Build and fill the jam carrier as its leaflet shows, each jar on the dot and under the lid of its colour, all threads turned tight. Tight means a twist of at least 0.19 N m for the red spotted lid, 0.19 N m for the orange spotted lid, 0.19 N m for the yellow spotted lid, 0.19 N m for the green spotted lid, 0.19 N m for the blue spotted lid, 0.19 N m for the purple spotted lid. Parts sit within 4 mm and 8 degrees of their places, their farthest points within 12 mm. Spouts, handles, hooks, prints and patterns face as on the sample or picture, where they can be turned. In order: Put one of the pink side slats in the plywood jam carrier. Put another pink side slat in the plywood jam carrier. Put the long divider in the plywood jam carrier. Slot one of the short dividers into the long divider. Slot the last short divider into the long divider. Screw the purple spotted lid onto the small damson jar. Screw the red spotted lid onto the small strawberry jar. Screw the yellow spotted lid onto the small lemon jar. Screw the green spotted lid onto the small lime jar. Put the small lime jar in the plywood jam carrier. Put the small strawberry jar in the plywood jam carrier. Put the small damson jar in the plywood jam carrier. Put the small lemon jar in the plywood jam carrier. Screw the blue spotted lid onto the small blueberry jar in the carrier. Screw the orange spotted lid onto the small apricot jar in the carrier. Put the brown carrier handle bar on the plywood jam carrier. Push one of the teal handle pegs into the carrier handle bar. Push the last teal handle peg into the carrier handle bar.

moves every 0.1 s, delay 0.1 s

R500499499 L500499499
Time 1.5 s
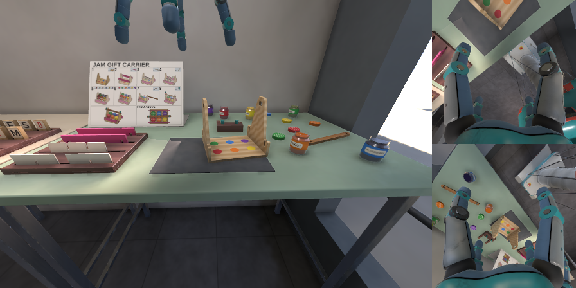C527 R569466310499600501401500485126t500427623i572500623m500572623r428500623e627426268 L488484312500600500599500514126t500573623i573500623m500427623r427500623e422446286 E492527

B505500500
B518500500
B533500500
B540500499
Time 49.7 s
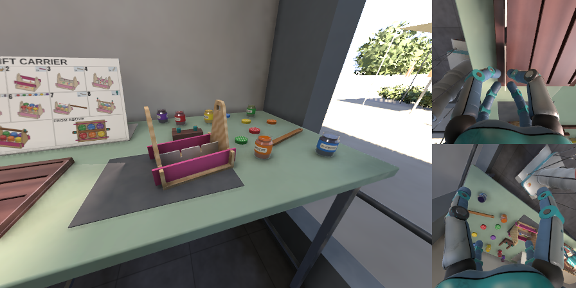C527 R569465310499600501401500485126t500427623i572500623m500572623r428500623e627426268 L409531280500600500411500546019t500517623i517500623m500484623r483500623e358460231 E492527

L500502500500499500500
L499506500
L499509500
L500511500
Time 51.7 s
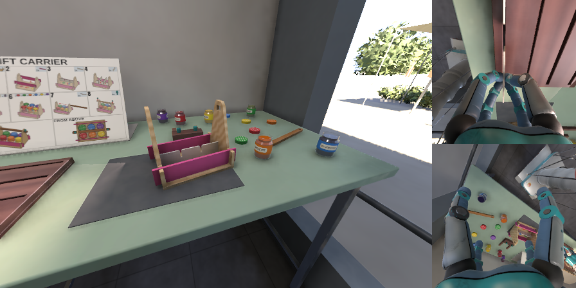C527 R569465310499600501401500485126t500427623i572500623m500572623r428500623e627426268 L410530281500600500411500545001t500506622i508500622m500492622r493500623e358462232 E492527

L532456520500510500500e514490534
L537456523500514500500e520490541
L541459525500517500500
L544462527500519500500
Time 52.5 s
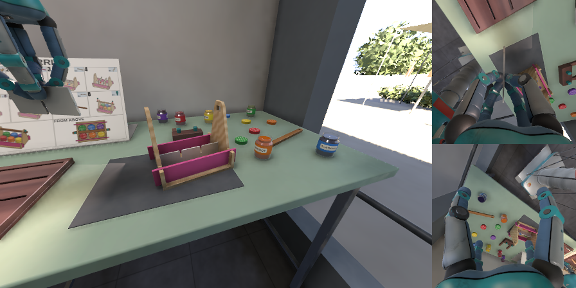C527 R569465310500600501401500485126t500427623i572500623m500572623r428500623e627426268 L445499303500600499441500581001t500506622i508500622m500492622r494500622e379455266 E492527

L552491532501521499500
L552500532501520500500
L553507532501520500500
L550518530501520500500
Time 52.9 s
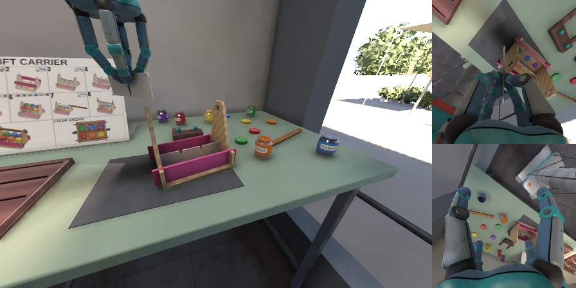C527 R569465310500600501401500485126t500427623i572500623m500572623r428500623e627426268 L468497317500600500469500595001t500506622i508500622m500492622r494500622e401454282 E492527

L546527527501520499500
L539536523501517499500
L532542519500514500500
L521540512501510500500
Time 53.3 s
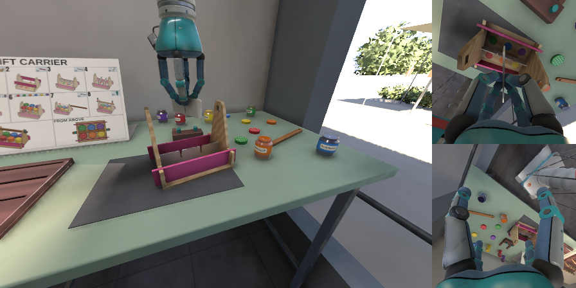C527 R569465310500600501401500485126t500427623i572500623m500572623r428500623e627426268 L487510329500600500497500600001t500506622i508500622m500492622r494500622e424460289 E492527

L511535506501507499500
L504525502
L501515500
L500506499
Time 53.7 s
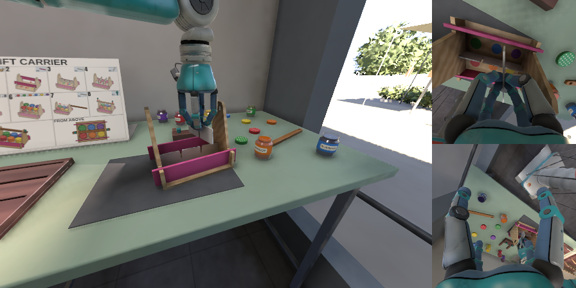C527 R569465310500600501401500485126t500427623i572500623m500572623r428500623e627426268 L491524332501600500505500600001t500506622i508500622m500492622r494500622e432468289 E492527

hold
hold
hold
hold
L501500499500502500500
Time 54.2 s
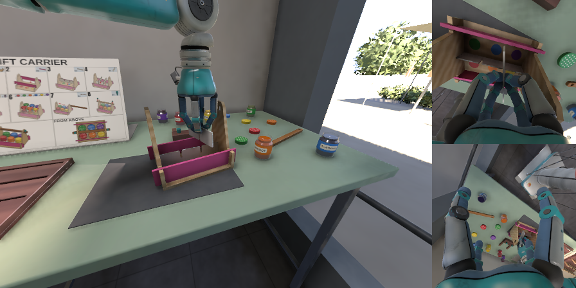C527 R569465310499600501401500485126t500427623i572500623m500572623r428500623e627426268 L491525332501600500505500600001t500506622i508500622m500492622r494500622e432469289 E492527

L501501499500503501500
L501504499500505501500
L500506498500507501500
L500508498500508500500
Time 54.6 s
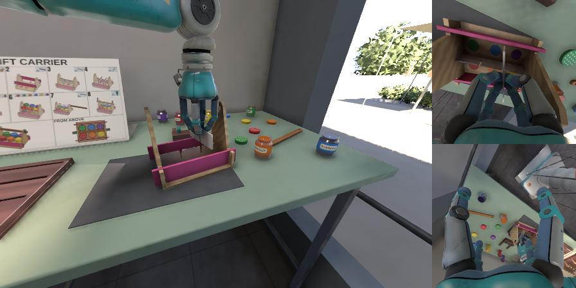C527 R569465310499600501401500485126t500427623i572500623m500572623r428500623e627426268 L491527332500600500511500599001t500506622i508500622m500492622r494500622e432470289 E492527

L500508498500508500500
L500508499500508500500
L501508499500508500500m501528477r528501476
L500509499500506500500m501528478
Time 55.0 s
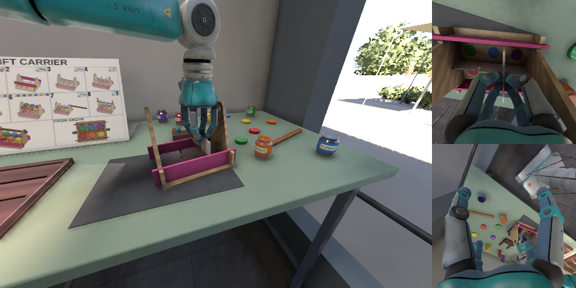C527 R569465310499600501401500485126t500427623i572500623m500572623r428500623e627426268 L491531331499600500523500597001t500506622i508500622m500492622r494500622e432472289 E492527

L500510499500504500500
L500511498
L499510498
L499507498
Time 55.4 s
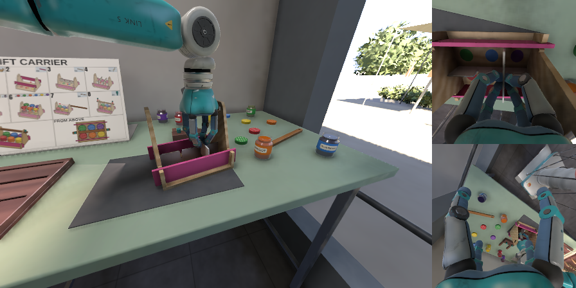C527 R569465310499600501401500485126t500427623i572500623m500572623r428500623e627426268 L491534331500600500528500596001t500506622i508500622m500492622r494500622e433474289 E492527

L499508498i473501479m501528477r528501476
L499509498i473501479m501528477r528501476
Lt500480485i472500478m500527478r528500477
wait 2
L500504499t500489494i484500491m500515491r516500490
L500500499t500500501i499500500m500501500r501500500
L500499499t500502500i501500500m500499500r499500500
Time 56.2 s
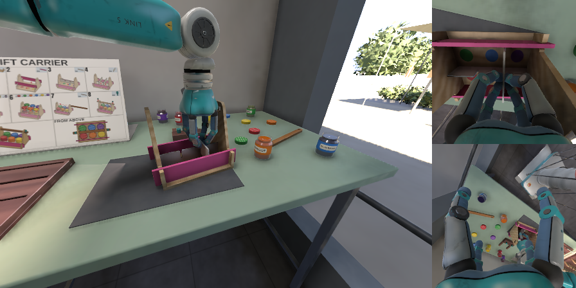C527 R569465310499600501401500485126t500427623i572500623m500572623r428500623e627426268 L491534331499600500528500596001t500506622i508500622m500492622r493500622e433474289 E492527

L500499499500500500500t500502499i503500499m500498499r498500499
Lt500503499i503500499m500497499r497500499
Lt500509500i508500500m500492500r491500500
L500495500t500516500i516500501m500484501r483500500
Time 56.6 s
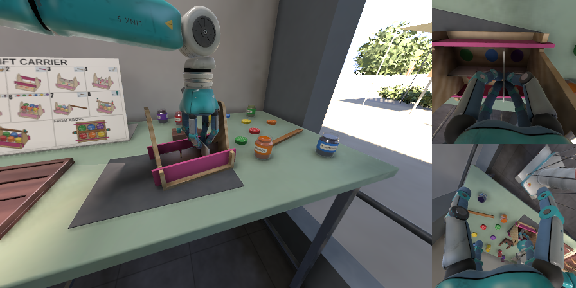C527 R569465310499600501401500485126t500427623i572500623m500572623r428500623e627426268 L491534331499600500528500596007t500510622i511500622m500489622r491500622e433474289 E492527

L500490500t500513500i512500501m500487501r486500500
L499486499t500506501i507500501m500493501r492500501
L497485497
L493490496
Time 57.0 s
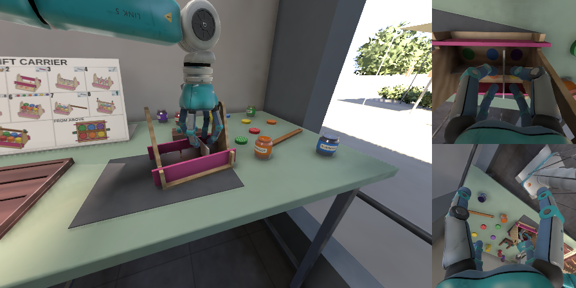C527 R569465310499600501401500485126t500427623i572500623m500572623r428500623e627426268 L491531331499600500528500596035t500524623i524500623m500476623r476500623e432472289 E492527

L490497495m500501500
L492503495
L495507497
L497510498
